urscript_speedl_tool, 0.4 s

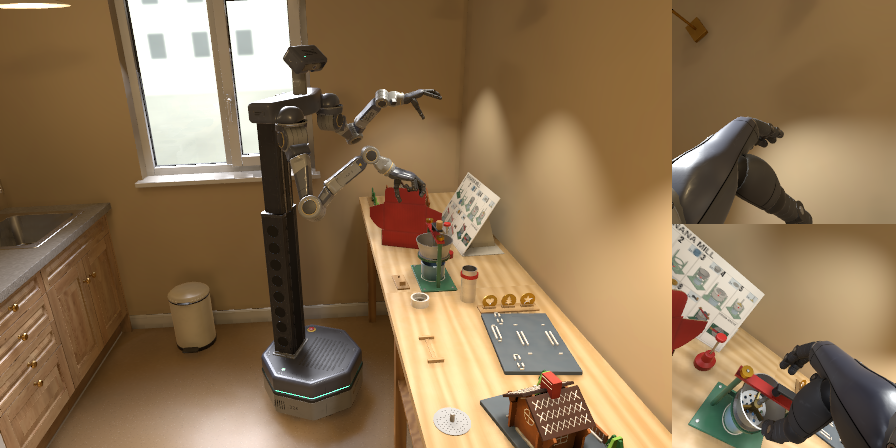R 268 608 1805, 23 97 -3, 97 -22 3, 70, tips 15 4 124, 24 89 125, 6 89 125, -10 41 66, -21 39 60. L 438 344 2336, 76 64 -4, -64 76 4, 96, tips 15 12 123, 21 -106 124, 4 -106 125, -13 -107 122, -28 -104 102. Base. Camera 942, -1 37 93, 100 4 0

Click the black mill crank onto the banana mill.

speedl(in_tool([0.093, -0.121, -0.032, -0.43, -0.07, 0.00]), a=5) # right
rq_move(70) # right
set_thumb([0.000, 0.000, 0.000]) # right
set_index([0.000, 0.000, 0.000]) # right
set_middle([0.000, 0.000, 0.000]) # right
set_ring([0.000, 0.000, 0.000]) # right
set_little([0.000, 0.000, 0.000]) # right
speedl(in_tool([0.000, 0.000, 0.000, 0.00, 0.00, 0.00]), a=5) # left
rq_move(0) # left
set_thumb([0.000, 0.000, 0.000]) # left
set_index([0.000, 0.000, 0.000]) # left
set_middle([0.000, 0.000, 0.000]) # left
set_ring([0.000, 0.000, 0.000]) # left
set_little([0.000, 0.000, 0.000]) # left
set_base([0.000, 0.000, 0.000])
